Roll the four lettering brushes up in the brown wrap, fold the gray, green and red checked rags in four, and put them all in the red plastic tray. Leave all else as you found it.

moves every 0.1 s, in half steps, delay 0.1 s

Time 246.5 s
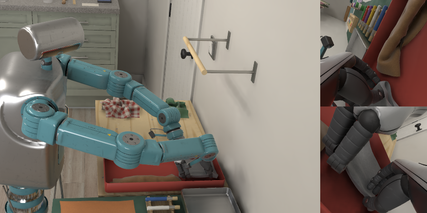C527 R564748596537593505485500599016t515531624i521562625m504563625e488694544 L540748593537593505485500599010t516465623i521441624m504438624e471693664

Lt500497500i500502500m500501500
Lt500501501i500499501
Lt499503502i500498501
Lm500500501
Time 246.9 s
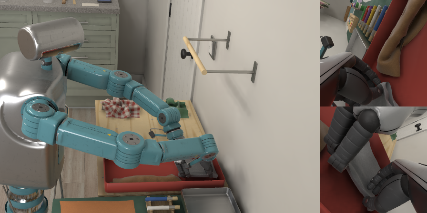C527 R564748596537593505485500599016t515531624i521562625m504563625e488694544 L540748593537593505485500599005t516461623i521443624m504440624e471693664

R500498500 L501498498t499503501
R499494497 L499494497
R499488494 L499488494t500506501i500495501m500497501
R498482492 L498482492m500497500
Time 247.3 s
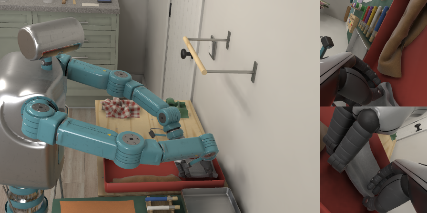C527 R563746596537593505485500599016t515531624i521562625m504563625e488693543 L540747592537593505485500599009t515465624i521442625m504440625e471692664

R498476492 L497474491
R496468492 L496468492
R492462497 L492462497
R490460501 L490460501
